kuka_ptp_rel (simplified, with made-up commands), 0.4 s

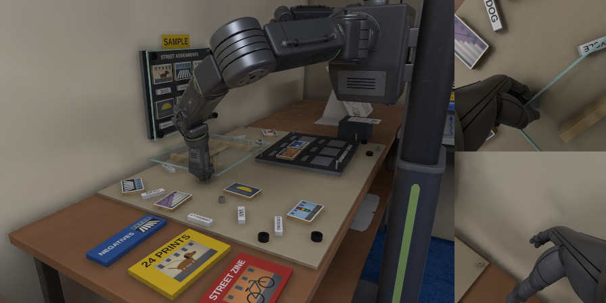R joints 126 65 -118 109 79 -63 46, 543 -299 294, 0 0 -100, 100 0 0, 81, tips 13 -11 103, 20 89 104, 5 90 105, -8 34 56, -18 32 51. L joints 89 75 -121 108 95 -52 116, 407 298 35, 0 -79 -61, 0 -61 79, 0, tips 14 -34 104, 22 -48 104, 5 -46 105, -8 -34 48, -18 -34 43. Torso joints 725. Base. Camera -119 1017 394, 51 -80 -32, -85 -53 -2

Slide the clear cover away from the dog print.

R: PTP_REL {A1 -0.06, A2 -0.06, A3 -0.01, A4 -0.12, A5 0.03, A6 0.06, A7 -0.05}
L: PTP_REL {A1 -0.20, A2 2.26, A3 0.31, A4 0.08, A5 0.26, A6 -0.64, A7 -2.25}
L: GRIP(0.0)
L: SET_ring({ring_x 0.1, ring_y -0.9, ring_z -0.9})
L: SET_little({little_x -0.3, little_y -1.0, little_z -0.8})
